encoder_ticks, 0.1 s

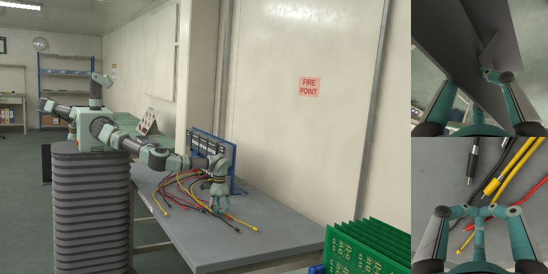R joints 64 57 -60 54 103 -104 12, 522 -586 13, 2 -7 -100, 97 25 0, 0, tips 0 -8 134, 6 3 134, -6 3 134. L joints 78 147 -107 111 -122 67 -136, -64 677 51, -2 25 -97, 3 -97 -25, 0, tips 0 7 146, 5 -6 146, -4 -6 145. Torso joints 376. Base. Camera -171 -1944 650, 40 90 -18, 92 -39 6
2778,2699,1360,2660,3225,863,2182,0,0,-8,134,6,3,134,-6,3,134,2937,3715,829,3317,658,2810,503,0,0,7,146,5,-6,146,-4,-6,145,376,0,0,2048

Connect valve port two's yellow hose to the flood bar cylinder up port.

2768,2684,1363,2638,3197,898,2159,0,0,-5,132,1,0,131,-2,0,131,2934,3718,835,3322,658,2812,504,58,0,-31,114,-35,20,97,34,20,99,376,0,0,2048
